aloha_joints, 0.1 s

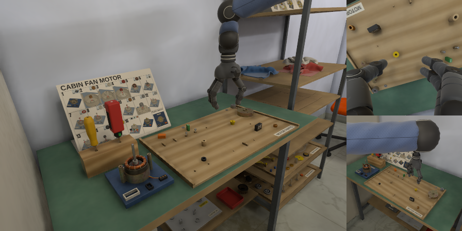R joints 92 49 -113 90 -69 2 64, 798 -407 121, -1 0 -100, 38 92 0, 84, tips 0 -54 177, 15 52 178, -15 52 178. Torso joints 890. Base. Camera 193 267 445, 78 -50 -39, -56 -82 -7
[1.608, 0.847, -1.964, 1.570, -1.208, 0.027, 1.114, 0.55, 0.000, -0.054, 0.177, 0.015, 0.052, 0.178, -0.015, 0.052, 0.178, 0.890, 0.000, 0.000, 0.000]

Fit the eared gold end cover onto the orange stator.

[1.587, 0.889, -1.946, 1.489, -1.211, 0.042, 1.145, 0.55, 0.000, -0.054, 0.177, 0.015, 0.052, 0.178, -0.015, 0.052, 0.178, 0.890, 0.000, 0.000, 0.000]
